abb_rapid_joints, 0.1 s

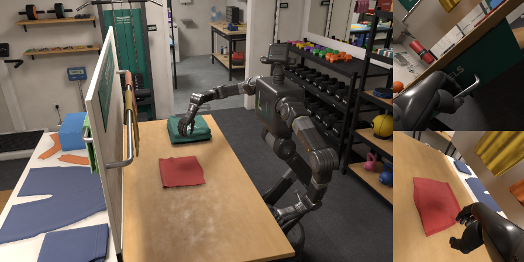R joints 55 53 -56 110 64 -60 11, 483 -173 953, 5 4 -100, 77 64 7, 41, tips 15 19 124, 21 75 125, 4 74 125, -13 75 122, -27 77 109. L joints 11 77 -107 97 101 71 -21, 166 439 692, 43 0 -90, -90 1 -43, 2, tips 16 -41 123, 21 -58 125, 4 -59 125, -13 -60 122, -27 -57 109. Torso joints 327. Base. Camera 763 1554 1837, -17 -88 -44, -98 21 -3
T_ROB_R: MoveAbsJ [55.0,52.8,-56.0,110.2,64.0,-60.2,11.0], vmax, fine, tool0;
T_ROB_R: g_MoveTo 40.6;
T_ROB_R: Set_thumb [14.8,18.8,123.9];
T_ROB_R: Set_index [20.8,74.6,125.1];
T_ROB_R: Set_middle [3.9,74.3,125.1];
T_ROB_R: Set_ring [-12.7,74.9,121.5];
T_ROB_R: Set_little [-27.5,77.2,108.9];
T_ROB_L: MoveAbsJ [11.2,76.7,-106.9,97.0,100.7,71.0,-21.1], vmax, fine, tool0;
T_ROB_L: g_MoveTo 2.0;
T_ROB_L: Set_thumb [15.5,-41.3,123.1];
T_ROB_L: Set_index [21.1,-58.0,124.8];
T_ROB_L: Set_middle [4.2,-58.5,124.7];
T_ROB_L: Set_ring [-12.7,-60.2,121.7];
T_ROB_L: Set_little [-26.9,-56.9,109.0];
Set_torso [326.9];
Set_base [0.0,0.0,0.0];

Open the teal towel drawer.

T_ROB_R: MoveAbsJ [55.0,52.9,-56.0,110.2,64.0,-60.2,11.0], vmax, fine, tool0;
T_ROB_R: g_MoveTo 40.4;
T_ROB_R: Set_thumb [14.7,18.3,123.9];
T_ROB_R: Set_index [20.7,74.4,125.1];
T_ROB_R: Set_middle [3.8,74.2,125.1];
T_ROB_R: Set_ring [-12.7,75.1,121.6];
T_ROB_R: Set_little [-27.4,77.2,108.9];
T_ROB_L: MoveAbsJ [11.2,77.0,-106.9,97.4,100.7,71.2,-20.9], vmax, fine, tool0;
T_ROB_L: g_MoveTo 0.0;
T_ROB_L: Set_thumb [19.2,-70.6,107.9];
T_ROB_L: Set_index [19.8,-43.3,118.9];
T_ROB_L: Set_middle [4.0,-50.5,121.1];
T_ROB_L: Set_ring [-11.5,-55.2,120.1];
T_ROB_L: Set_little [-27.1,-55.1,108.1];
Set_base [0.0,-0.1,0.0];
